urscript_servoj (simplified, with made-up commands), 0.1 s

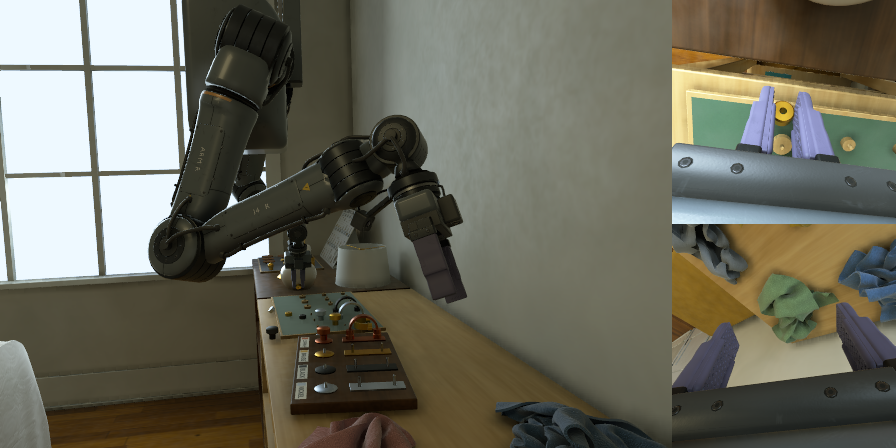R joints -24 5 30 139 0 -99 0, 284 -479 298, 21 -39 -90, 42 86 -27, 94. L joints -24 39 47 51 -47 -42 -88, 110 786 51, -1 24 -97, 100 5 0, 21. Torso joints 575. Base. Camera 87 -1114 448, 9 99 -9, 100 -9 -3
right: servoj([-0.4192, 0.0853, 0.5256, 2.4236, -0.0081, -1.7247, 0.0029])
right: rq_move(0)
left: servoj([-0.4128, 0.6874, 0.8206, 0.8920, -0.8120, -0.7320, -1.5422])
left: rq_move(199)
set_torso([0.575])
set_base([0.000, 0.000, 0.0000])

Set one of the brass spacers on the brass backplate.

right: servoj([-0.4191, 0.0865, 0.5254, 2.4207, -0.0084, -1.7218, 0.0040])
left: servoj([-0.4689, 0.5888, 0.8841, 1.1534, -0.9216, -0.8663, -1.4056])
left: rq_move(255)
set_torso([0.576])
